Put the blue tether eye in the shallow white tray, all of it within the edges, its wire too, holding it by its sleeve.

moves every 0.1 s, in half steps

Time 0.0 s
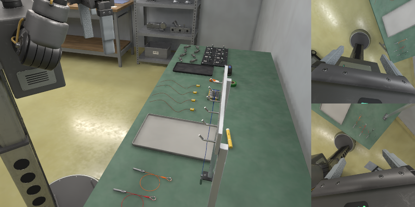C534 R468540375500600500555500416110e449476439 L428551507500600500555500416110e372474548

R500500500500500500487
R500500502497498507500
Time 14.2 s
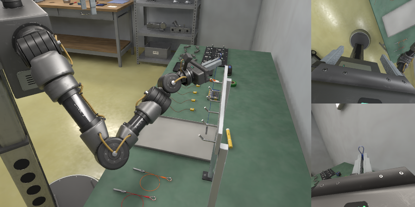C534 R559586459588479542543499410005e463632384 L428552507500600500555500416110e372474548

R468530494497484507500
R453526488497484507500
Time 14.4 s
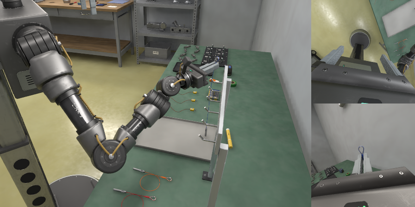C534 R556590459586482548549500413005e461630379 L428552507500600500555500416110e372474548

R438518485497484507500
R426516485497482507500
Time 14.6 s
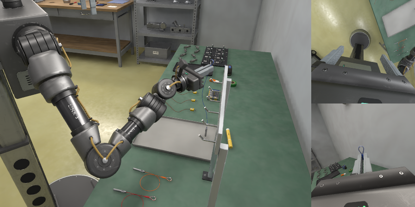C534 R552592457584484552553500415005e458628372 L428552507500600500555500416110e372474548

R421514482496482509500e463458419
R419514482496482509500e463450419
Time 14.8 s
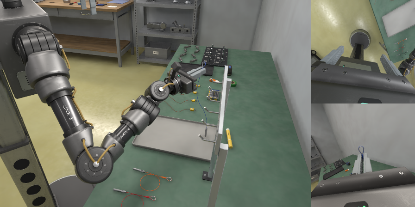C534 R542594455580488559559501419005e454624364 L428552507500600500555500416110e372474548

R419512482496482509500
R419514482498482509500
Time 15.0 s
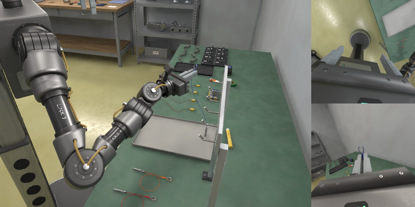C534 R536595454578491562563501422005e450619356 L428551507500600500555500416110e372474548

R419516480496484511500
R419520480496484511500
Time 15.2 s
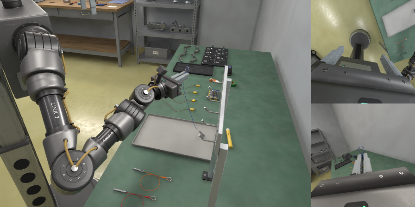C534 R528596452574494567567503426005e445614349 L428552507500600500555500416110e372474548

R419526482494484511500
R423534490494486513500
